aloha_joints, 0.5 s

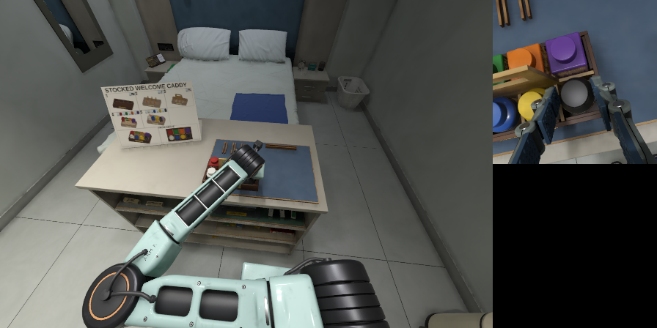R joints -100 96 -94 137 -70 -73 -39, 441 180 871, 51 1 -86, 1 -100 0, 43. Torso joints 331. Base. Camera -3 144 1463, 64 8 -76, 12 -99 0
[-1.748, 1.683, -1.641, 2.397, -1.213, -1.281, -0.681, 0.31, 0.331, 0.000, 0.000, 0.000]

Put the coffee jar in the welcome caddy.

[-1.733, 1.619, -1.789, 2.377, -1.365, -1.336, -0.670, 0.31, 0.330, 0.000, 0.000, 0.000]
